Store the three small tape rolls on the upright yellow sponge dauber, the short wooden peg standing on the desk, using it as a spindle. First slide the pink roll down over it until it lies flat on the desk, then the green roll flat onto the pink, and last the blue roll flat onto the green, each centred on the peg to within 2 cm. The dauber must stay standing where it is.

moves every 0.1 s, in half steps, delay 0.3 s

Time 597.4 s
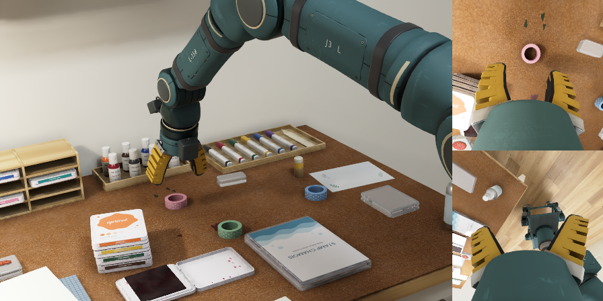C522 R620592512500600500595500469087e639498444 L468635557486595526589501546061e515541483

hold
hold
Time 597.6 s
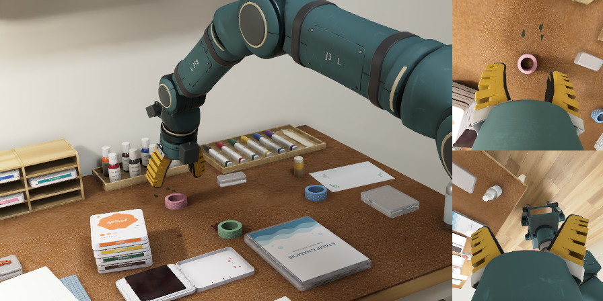C522 R620592512500600500595500469087e639498444 L467637561484595528587500549061e515548486

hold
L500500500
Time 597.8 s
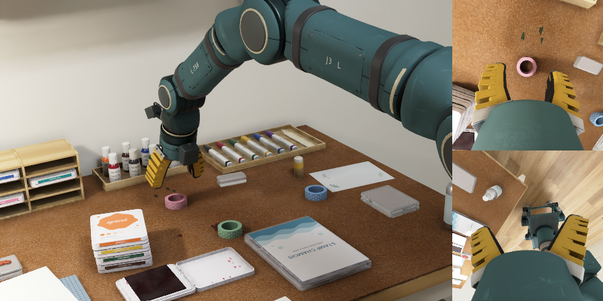C522 R620592512500600500595500469087e639498444 L467638562484595528586500550061e516550487

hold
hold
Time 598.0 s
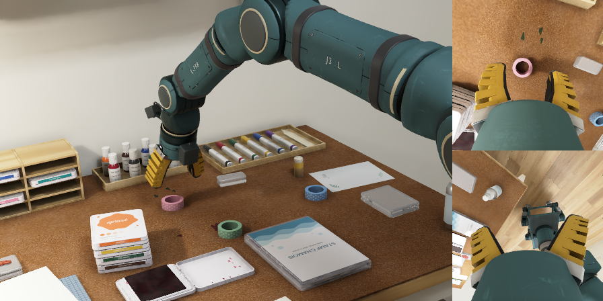C522 R620592512500600500595500469087e639498444 L467638562484595528586500550061e516550487

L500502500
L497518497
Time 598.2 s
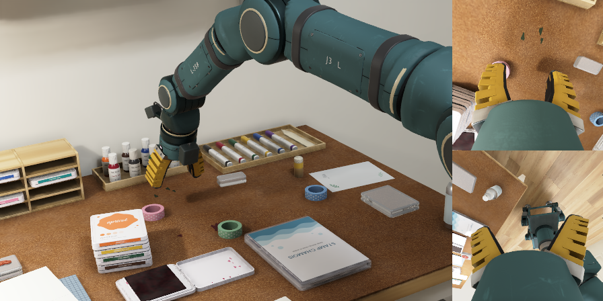C522 R620592512500600500595500469087e639498444 L467638562484595528586500550061e516550487

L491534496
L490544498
